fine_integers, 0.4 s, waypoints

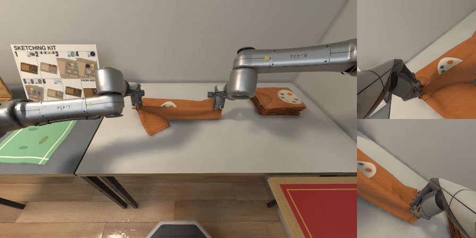R 617 -175 81, 9 -1 -100, 100 -2 9, 0, tips 17 43 135, 26 55 136, 7 55 135, -11 51 131. L 628 186 83, 10 0 -100, -99 3 -10, 0, tips 17 -40 135, 25 -52 135, 6 -54 136, -11 -52 132. Base. Head 0 46. Camera 136 0 500, 69 0 -72, 0 -100 0
61655,-17536,8126,21983,21461,954,0,1724,4287,13453,2602,5496,13587,707,5546,13494,-1120,5133,13143,62839,18635,8334,-21413,22033,-1100,0,1669,-4002,13547,2509,-5243,13510,590,-5358,13613,-1109,-5169,13159,0,0,0,10,8046

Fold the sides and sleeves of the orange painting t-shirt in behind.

63672,-17613,11024,21721,21397,1266,0,1868,5863,12880,2336,4609,13241,655,5190,13324,-1121,5153,13140,64679,18453,11246,-21293,21785,-1467,0,1866,-5986,12850,2247,-4369,13210,580,-4811,13353,-1110,-5209,13123,2,15,-4,8,8046
